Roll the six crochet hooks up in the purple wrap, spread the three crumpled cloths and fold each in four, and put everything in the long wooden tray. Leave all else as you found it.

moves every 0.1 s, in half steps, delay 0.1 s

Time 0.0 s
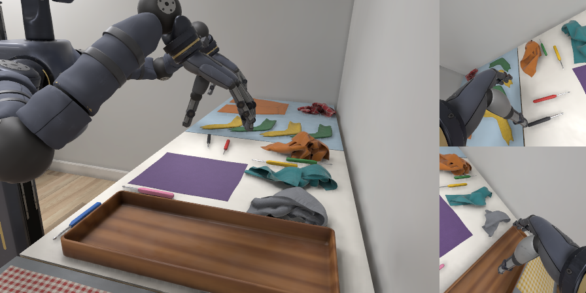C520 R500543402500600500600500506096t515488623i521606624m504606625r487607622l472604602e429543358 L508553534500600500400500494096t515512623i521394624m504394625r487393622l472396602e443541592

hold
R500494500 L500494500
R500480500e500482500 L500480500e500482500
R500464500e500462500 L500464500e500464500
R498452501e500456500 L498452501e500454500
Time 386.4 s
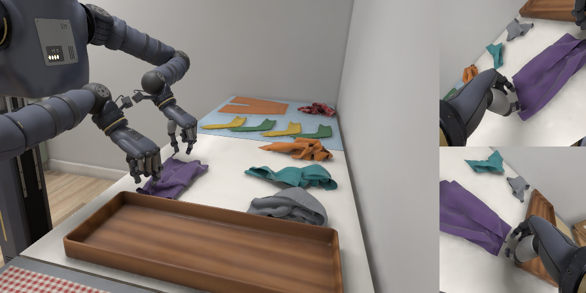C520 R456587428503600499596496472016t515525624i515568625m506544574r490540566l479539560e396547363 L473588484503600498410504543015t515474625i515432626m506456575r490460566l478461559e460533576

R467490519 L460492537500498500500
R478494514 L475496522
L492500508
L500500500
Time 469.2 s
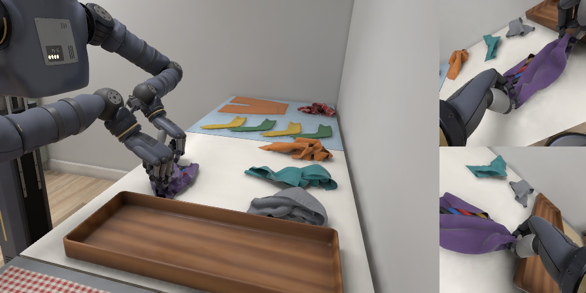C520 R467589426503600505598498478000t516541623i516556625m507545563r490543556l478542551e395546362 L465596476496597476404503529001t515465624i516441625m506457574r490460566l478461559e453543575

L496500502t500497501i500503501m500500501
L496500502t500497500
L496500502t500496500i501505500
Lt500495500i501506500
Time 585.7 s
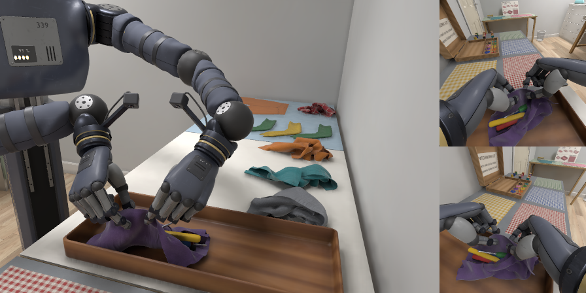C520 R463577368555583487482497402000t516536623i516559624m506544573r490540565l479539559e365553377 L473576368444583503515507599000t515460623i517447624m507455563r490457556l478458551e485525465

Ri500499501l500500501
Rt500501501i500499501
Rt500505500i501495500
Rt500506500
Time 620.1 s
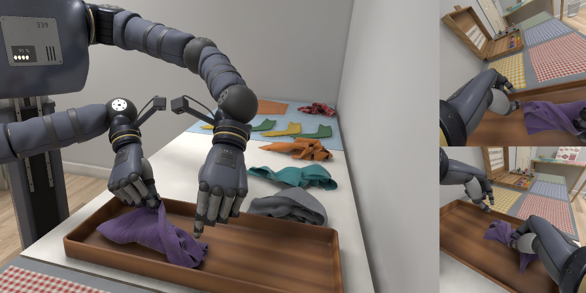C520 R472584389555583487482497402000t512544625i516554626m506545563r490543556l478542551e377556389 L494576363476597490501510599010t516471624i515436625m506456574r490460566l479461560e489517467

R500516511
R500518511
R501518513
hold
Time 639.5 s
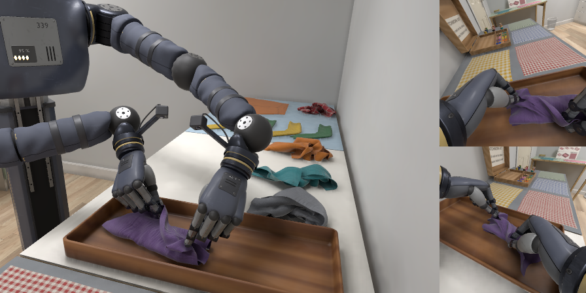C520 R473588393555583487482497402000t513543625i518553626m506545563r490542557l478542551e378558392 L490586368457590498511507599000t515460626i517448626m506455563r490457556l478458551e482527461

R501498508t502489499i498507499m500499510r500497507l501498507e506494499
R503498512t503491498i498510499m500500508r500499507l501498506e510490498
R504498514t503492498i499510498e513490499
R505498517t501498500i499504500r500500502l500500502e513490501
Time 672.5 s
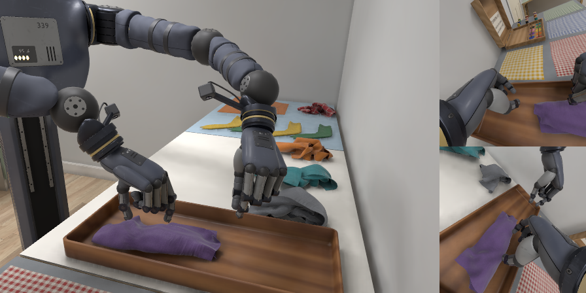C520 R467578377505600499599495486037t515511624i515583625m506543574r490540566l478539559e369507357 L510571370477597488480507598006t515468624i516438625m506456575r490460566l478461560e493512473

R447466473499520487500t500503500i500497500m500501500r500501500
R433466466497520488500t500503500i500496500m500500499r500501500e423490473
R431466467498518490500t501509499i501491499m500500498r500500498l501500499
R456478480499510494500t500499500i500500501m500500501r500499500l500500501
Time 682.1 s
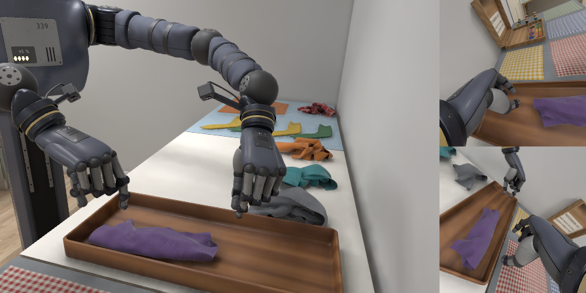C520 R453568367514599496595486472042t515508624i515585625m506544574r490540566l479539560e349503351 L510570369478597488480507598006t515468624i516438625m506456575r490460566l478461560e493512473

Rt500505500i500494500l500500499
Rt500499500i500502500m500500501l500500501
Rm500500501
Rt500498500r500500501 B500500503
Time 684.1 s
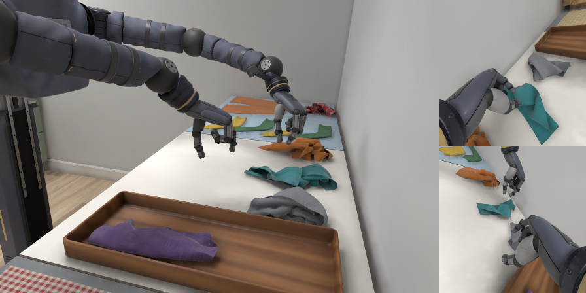C520 R501568431513599503595486527040t515509624i515584625m506544574r490540566l479539560e421503363 L548571464487597478431508572006t515468624i516438625m506456575r490460566l478461560e479512543

hold
hold
hold
hold
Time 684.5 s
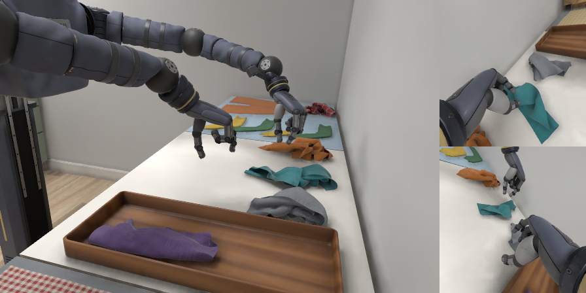C520 R501568431513599504595486527040t515509624i515584625m506544574r490540566l479539560e421503362 L548571463487597478431507572006t515468624i516438625m506456575r490460566l478461560e479512542

L483514516507490497500t500505500i499495500
L466528532515482494500
L460534539515478494500t500508500i499492500
L464536533515478494500t501504500i500497500
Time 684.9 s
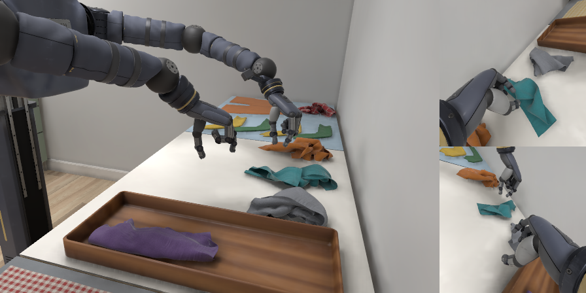C520 R501568431513599504595486526040t515509624i515584625m506544574r490540566l479539560e421503362 L543576469493599485424504565014t514473624i515433625m506456575r490460566l478461560e478506550

L471540524516478493500t501508500i500492500
L479540516516478493500
L485542511512484497500t500505500e504496485
L489546509508490499500
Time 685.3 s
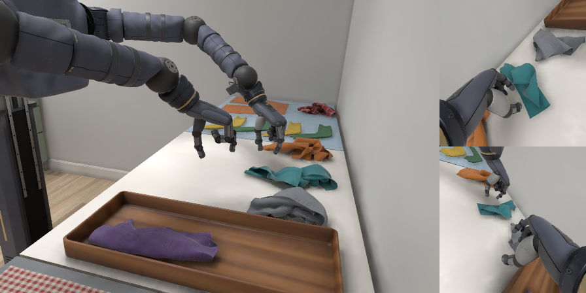C520 R501568430513599504595486526040t515509624i515584625m506544574r490540566l479539560e421503362 L538584473499600495416502554024t515480624i515426625m506456575r490460566l478461560e478502550

L492546506507492497500
L493542505508492499500
L498530501
L499520498
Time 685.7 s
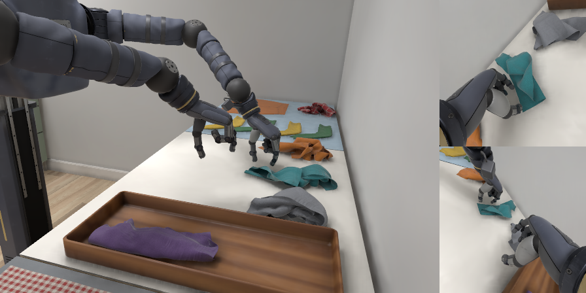C520 R501568431513599503595486527040t515509624i515584625m506544574r490540566l479539560e421503362 L536593475500600500413500549025t515481624i515425625m506456574r490460566l478461560e479506547

L499514498
L501512502
L501510502
L500506500
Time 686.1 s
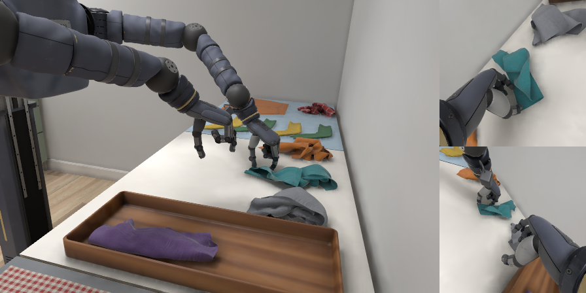C520 R501568431513599503595486526040t515509624i515584625m506544574r490540566l479539560e421503362 L536597475500600500413500549025t515481624i515425625m506456574r490460566l478461560e479508547

L498504501
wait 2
Lt500499500
L499502498t501493499i501505499m500500499
Lt501487498i501511498m500500497r500500497l501500497
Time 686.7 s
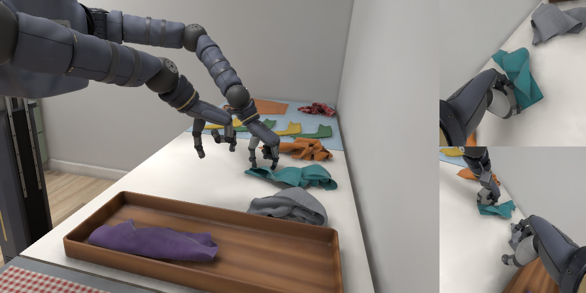C520 R501568431513599504595486526040t515509624i515584625m506544574r490540566l479539560e421503362 L536597474500600500413500549021t515478624i516428625m506456574r490460566l478461560e479508546

Lt502482496i502517497
Lt501485497i501514497m500500497r500500497
Lt501489498i501511498m500500497r500500497l501500498
Lt500493499i501507499m500500497l501500498
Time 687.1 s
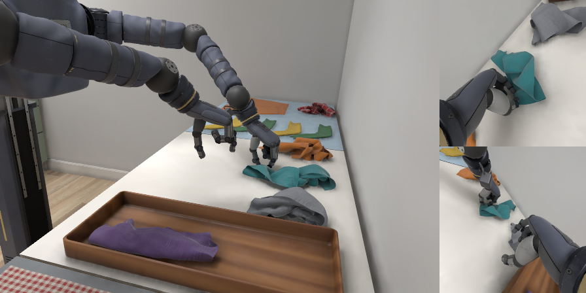C520 R501568431513599504595486526040t515509624i515584625m506544574r490540566l479539560e421503362 L536597474500600500413500549000t517461621i517444622m506456570r490460562l479461556e479509546

Lt500495499m500500497r500500497l500500498
Lt500495499i500505499m500500497r500500497l500500498
Li500504499m500500497l500500498
Lt500494499i500505499m500500497r500499497l500499498
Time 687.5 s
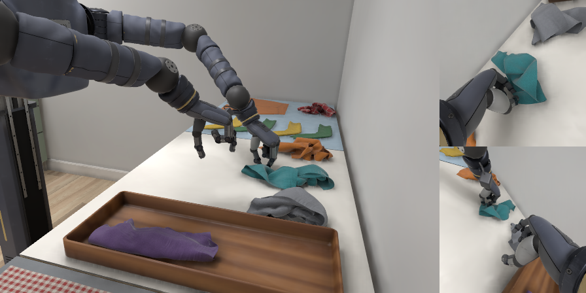C520 R501568431513599504595486526040t515509624i515584625m506544574r490540566l479539560e421503362 L536597474500600500413500549000t516460621i517444623m507456567r490460559l479461554e479509546

Li501506498m500500497l500499498
Lt500493498i501507498
Lt500491497i501509497m500499498r500499499l500499499
Lt500490497i501510497l500499499
Lr500498499
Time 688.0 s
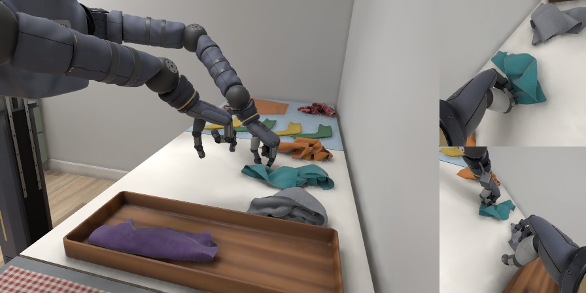C520 R501568431513599504595486526040t515509624i515584625m506544574r490540566l479539560e421503362 L536597474500600500413500549000t516460623i517445624m507455563r490457556l478458551e479509546

Li502510496l500499499
Lt501489496i502511496
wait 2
L495492504r499499500
L492480506t501488496i502512496
L493474505
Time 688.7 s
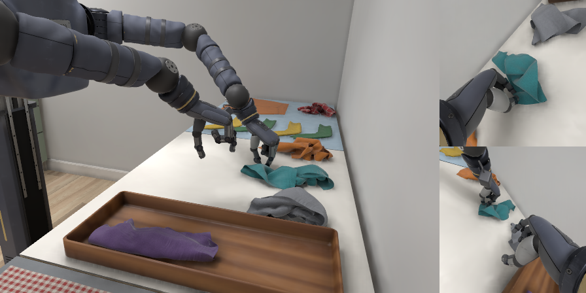C520 R501568431513599504595486526040t515509624i515584625m506544574r490540566l479539560e421503362 L536595475500600500413500549000t516460623i517445624m507455563r490457556l478458551e478507548

L493476505e500480509
L495484504t501487495i502513495
hold
hold
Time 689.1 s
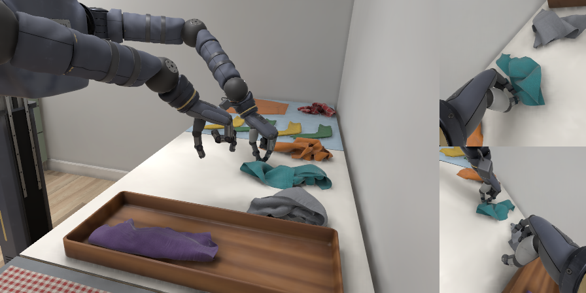C520 R501568431513599504595486526040t515509624i515584625m506544574r490540566l479539560e421503362 L535591476500600500413500549000t516460623i517445624m507455563r490457556l478458551e478504550

hold
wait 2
L481496513498498501500
L466494526495498502500
L458494534495496502500
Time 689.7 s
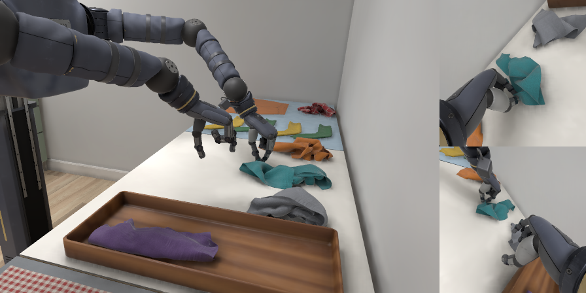C520 R501568430513599504595486526040t515509624i515584625m506544574r490540566l479539560e421503362 L532591478499600499413500548000t516460623i517445624m507455563r490457556l478458551e477504554

L456494535495496502500
L456496535495496502500
L458496534495498504500e479494551
L456498535495498504500e479494546
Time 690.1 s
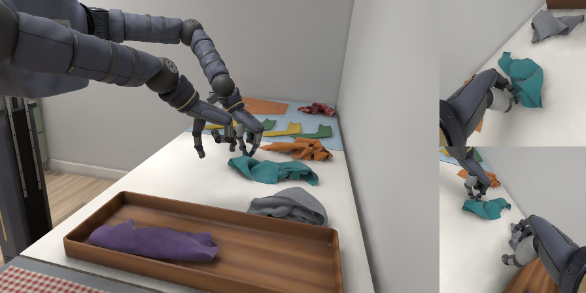C520 R501568431513599504595486526040t515509624i515584625m506544574r490540566l479539560e421503362 L521590486497600494411500546000t516460623i517445624m507455563r490457556l478458551e473504566

L455498537495496502500e475500548
L453500538e473502549
L455500537
L455502537
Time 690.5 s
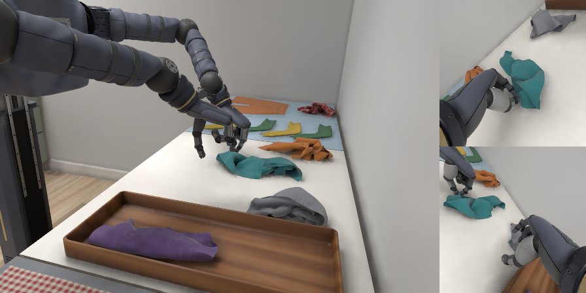C520 R501568431513599504595486527040t515509624i515584625m506544574r490540566l479539560e421503362 L511590494497600492410501544000t516460623i517445624m507455563r490457556l478458551e467504577

L453500538
L452500541
L453500542
L451500543
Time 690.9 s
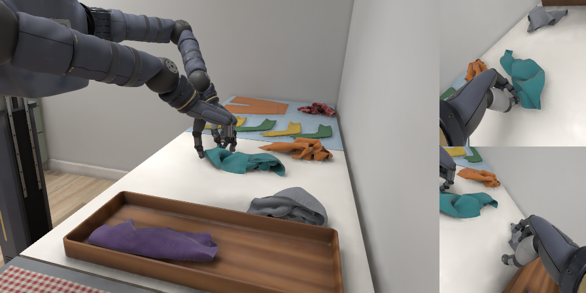C520 R501568431513599504595486527040t515509624i515584625m506544574r490540566l479539560e421503362 L503589502497600492410501544000t516460623i517445624m507455563r490457556l478458551e459505587

L454500540
L471500524
hold
hold
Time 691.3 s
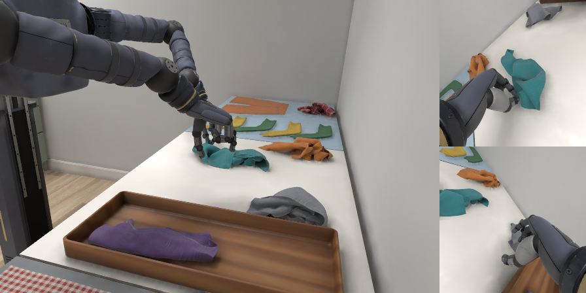C520 R501568431513599503595486527040t515509624i515584625m506544574r490540566l479539560e421503362 L495589508497600492410501544000t516460623i517445624m507455563r490457556l478458551e453506593

hold
hold
hold
R509506535498488501500t500502500i500498500l500500499
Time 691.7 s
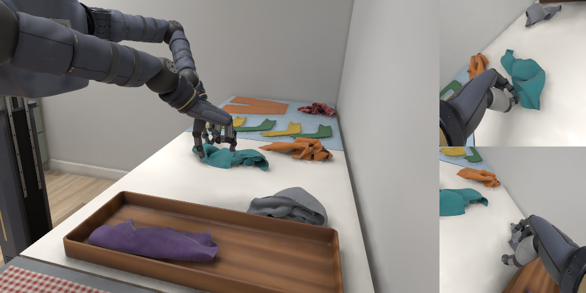C520 R501568431513599503595486526040t515509624i515584625m506544574r490540566l479539560e421503362 L495589508496600492410500544000t516460623i517445624m507455563r490457556l478458551e453506593

R519516568499474503500t500508500i500493500m500500498r500500498l500500498
R522520580499470503500t500501500i500499500m500500499r500500499l500500499
R520518576499470503500t500506500i500494500m500500499r500500499e544498551
R518518571499470503500t500501500i500497500m500500501r500500501e543492553 Le504490498
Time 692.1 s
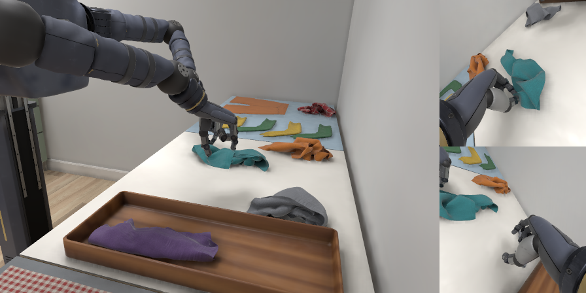C520 R505572447510599505588489546034t515513624i515581625m506544573r490540565l478539559e430504372 L495590508496600492410500544000t516460623i517445624m507455563r490457556l478458551e453506593

R516518565499472503500t500502500
R516520561499472503500t500508499i500491499m500500499r500500499l501500499
R514522557499470503500t500504500i500496500m500500501r500500501l500500501
R512522556498472501500t501500500i499500500
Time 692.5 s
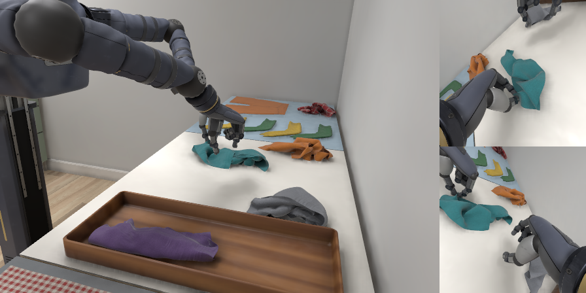C520 R508577460506600506576491564023t515520624i515572625m506544573r490540565l479539559e438504384 L495589508497600492410500544000t516460623i517445624m507455563r490457556l478458551e454504592

R509522555500476500500t500503500i500497500m500499500r500501500l500500501
R506524554500478500500t500502500i500499500m500500501r500501500
R505526550500478500500t500504499i501495499m500500499r500500499l501500499
R503528547500476500500t500501500i500499500m500501500r500499500l501500500
